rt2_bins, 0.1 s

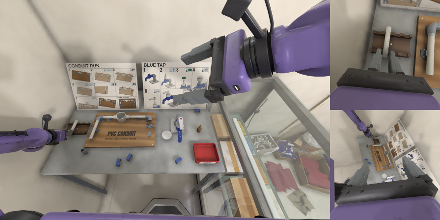R 370 -37 495, 37 73 -58, 91 -17 37, 94. L 478 556 39, 61 13 -78, 3 -99 -14, 23. Base. Camera 126 2 677, 64 2 -77, 2 -100 0

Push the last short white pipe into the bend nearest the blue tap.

0 128 128 128 128 128 128 0 128 128 125 128 128 128 192 128 128 128
